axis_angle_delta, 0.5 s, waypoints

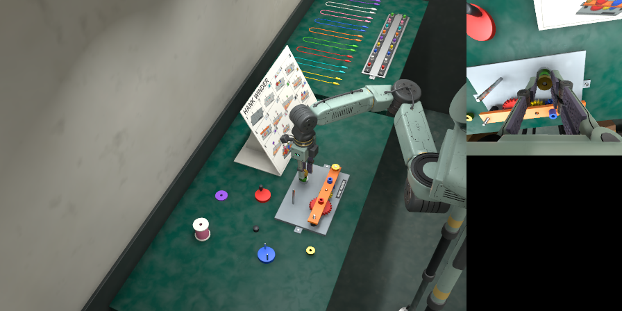R 621 -77 72, -5 -1 -100, -15 -99 2, 25. Base. Camera 300 1018 1361, 33 -60 -73, -91 -42 -6

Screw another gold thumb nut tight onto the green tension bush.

rotation: 0.01 0.02 -1.00 24.0; gripper: 0.0
base: 0.0 0.0 0.0
